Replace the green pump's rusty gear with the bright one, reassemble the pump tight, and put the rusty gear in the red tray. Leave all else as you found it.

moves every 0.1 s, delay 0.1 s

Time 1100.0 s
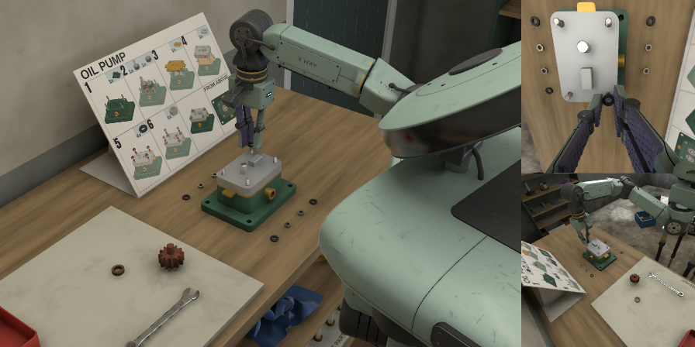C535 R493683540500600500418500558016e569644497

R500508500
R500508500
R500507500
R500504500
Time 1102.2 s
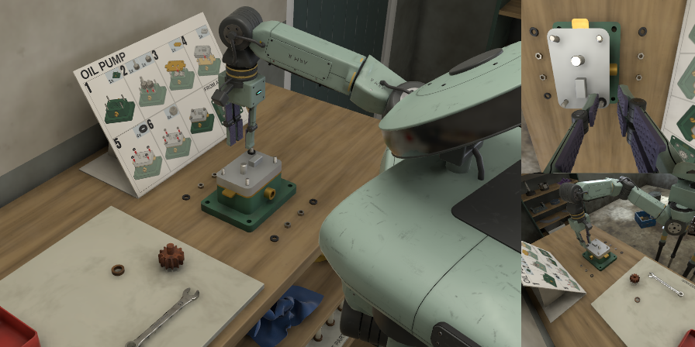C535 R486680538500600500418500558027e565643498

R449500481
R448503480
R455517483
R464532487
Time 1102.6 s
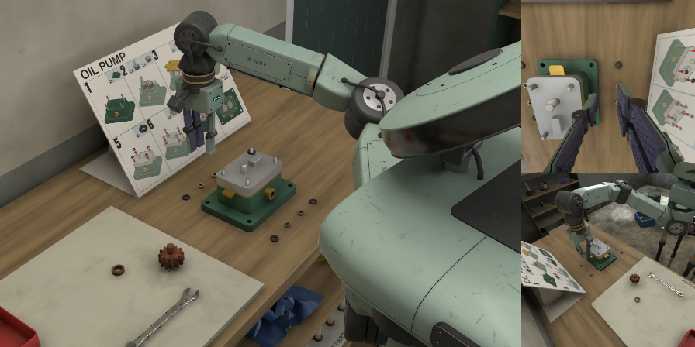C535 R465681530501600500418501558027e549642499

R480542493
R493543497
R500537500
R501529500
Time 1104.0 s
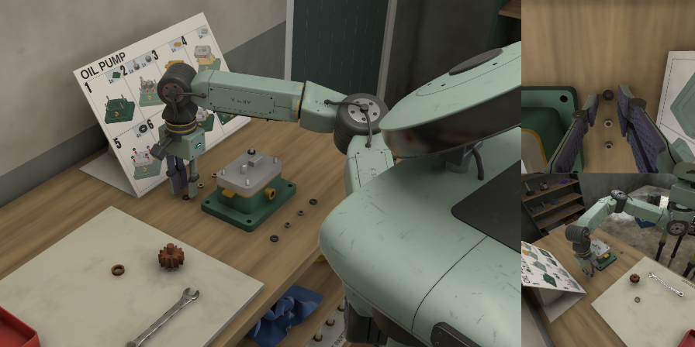C535 R457706527500600500418500558027e544653504

R500506500e501498499
Re501497499
hold
R500501500500500500490
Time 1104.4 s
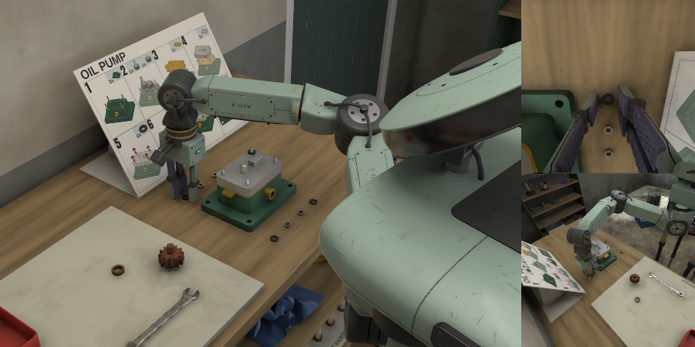C535 R457709527500600500418500558027e545653504

R500501500500500500490
R500501500500500500490
R500501500500500500477
hold
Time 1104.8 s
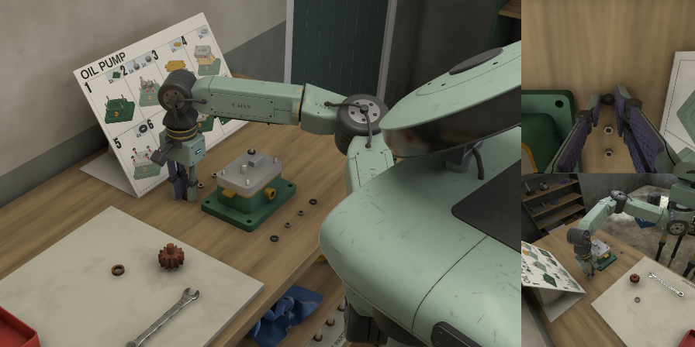C535 R457709527500600500418500558017e545653505

hold
hold
hold
hold
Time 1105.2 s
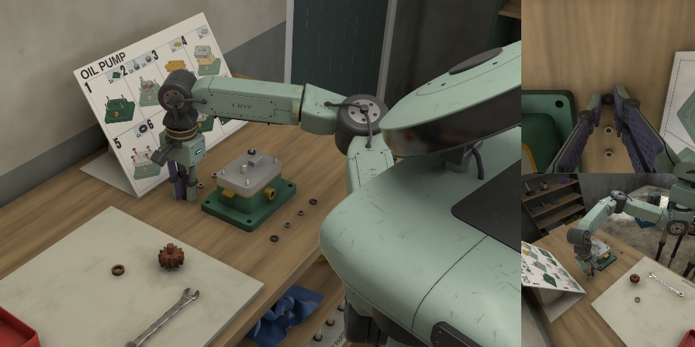C535 R457709527500600500418500558016e545653505

hold
R500495500
R500489500
R500482500
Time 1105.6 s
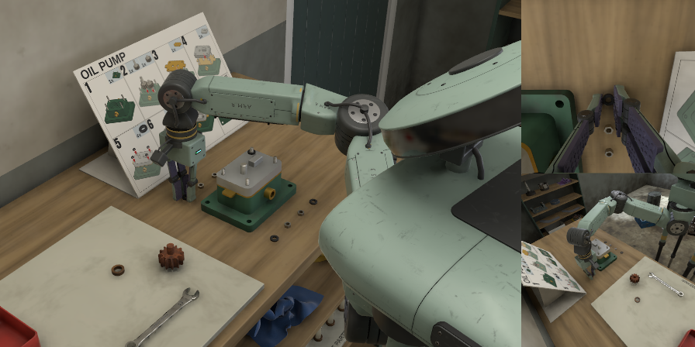C535 R457708527500600500418500558016e545653504

R500479500
R500472500
R500465500
R503458499
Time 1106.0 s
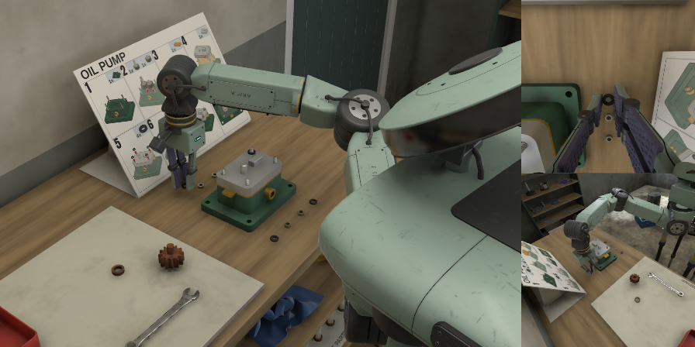C535 R457699527500600500418500558016e544649503

R508456497
R523464492
R537476487
R541490486e539502498
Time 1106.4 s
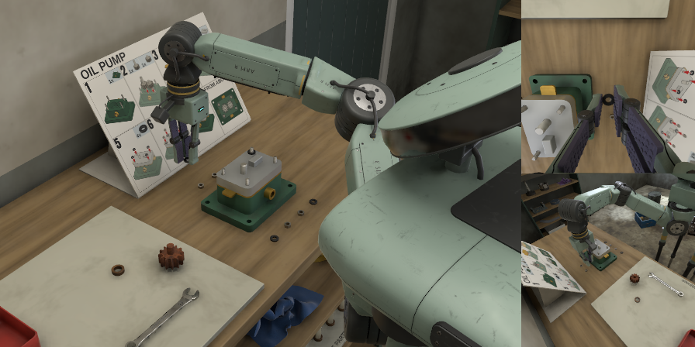C535 R462682525500600500418500558016e546641499

R536499488e535511501
R526507492
R517510495
R507508498
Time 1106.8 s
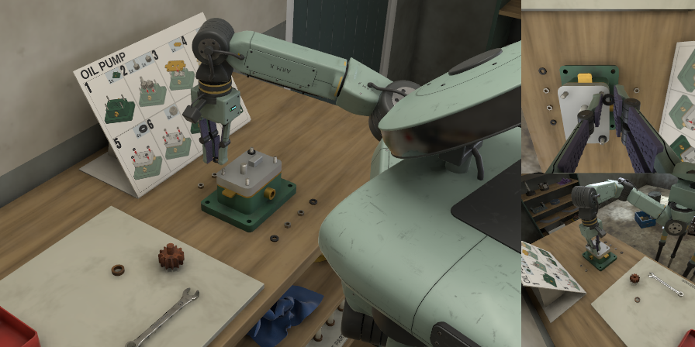C535 R477680521499600501418499558016e562643499

hold
hold
hold
R501501499
R501502499
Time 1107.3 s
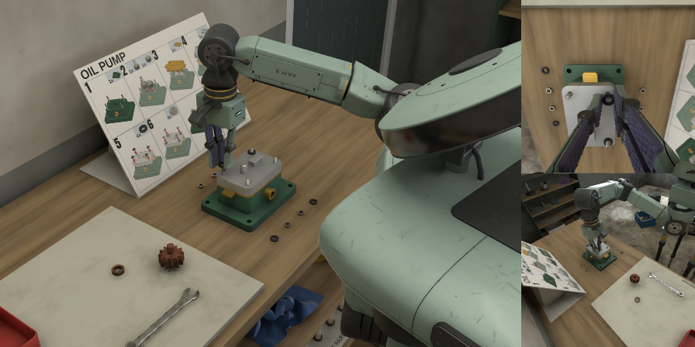C535 R479682520500600500418500558016e563644499

R501505500
R500507500
R500508500
R500507500
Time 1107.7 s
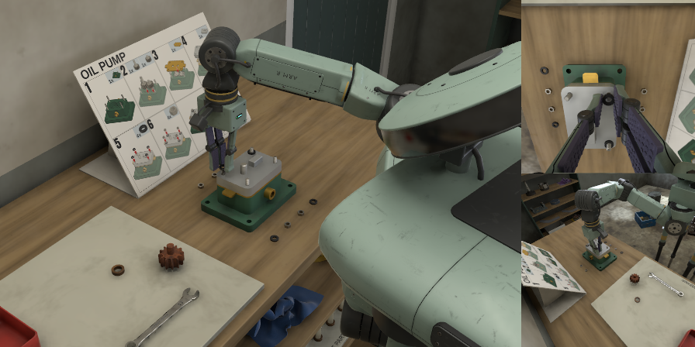C535 R479684520500600500418500558016e564645499

R500508500
R500507499
R500504499
hold
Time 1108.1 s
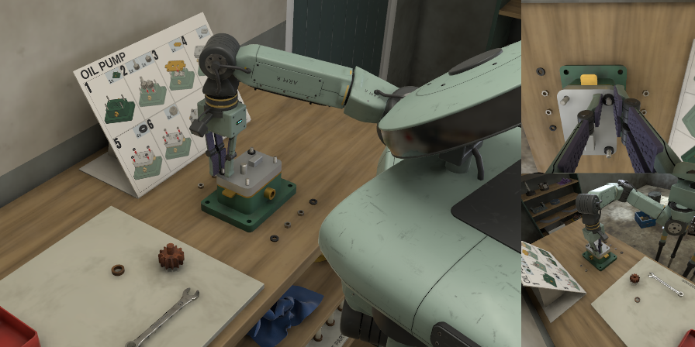C535 R479687520500600500418500558016e565646499

hold
R500501500500500500510
R500500500500500500508
R500500500
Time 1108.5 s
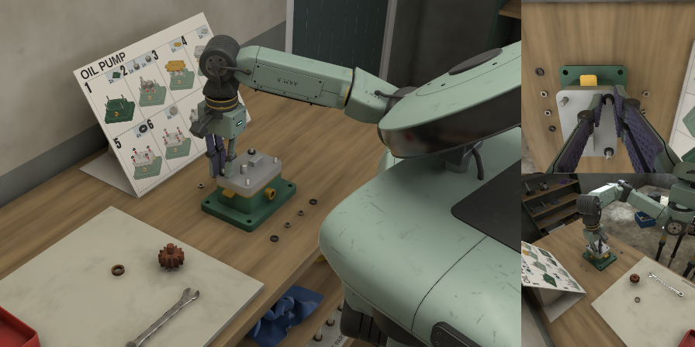C535 R479687520500600501418499558017e565646499

hold
hold
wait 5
R501493500500500500503
R502485499
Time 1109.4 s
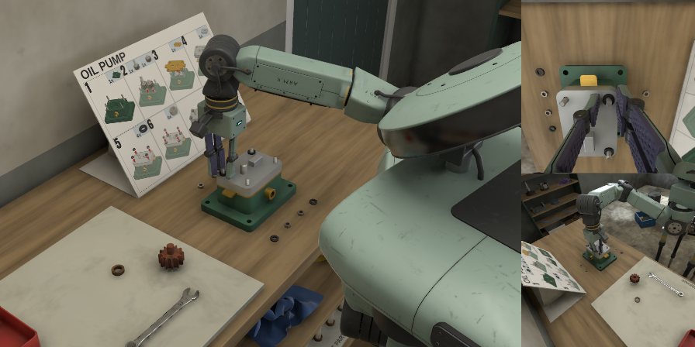C535 R479687520500600500418500558024e565646499

R509481491
R518484482
R528491473
R535497466
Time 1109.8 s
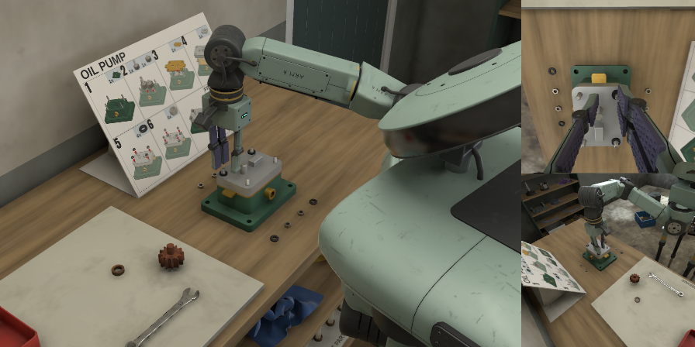C535 R483681516500600501418499558027e568643497

R539500463
R539503462
R534517467
R527532474
